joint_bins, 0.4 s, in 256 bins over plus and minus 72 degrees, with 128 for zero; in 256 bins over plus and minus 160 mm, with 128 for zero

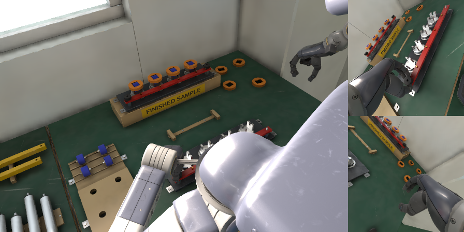R joints 95 71 -77 105 81 -71 -9, 423 -401 153, -1 1 -100, 97 24 0, 40, tips 14 19 124, 23 74 126, 7 74 126, -10 40 66, -21 39 60. L joints 81 66 -108 126 51 -54 16, 376 169 60, 1 0 -100, -81 59 -1, 23, tips 15 -27 124, 24 -65 125, 6 -65 125, -10 -40 66, -21 -39 59. Torso joints 598. Base. Camera -83 385 760, 66 -33 -68, -51 -86 -8

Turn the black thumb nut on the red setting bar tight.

128 128 128 128 128 128 128 105 128 128 128 128 128 128 128 128 128 128 128 128 128 128 128 121 144 130 113 182 140 63 11 129 115 123 127 136 126 127 135 126 128 129 125 129 128 126 128 128 128 128
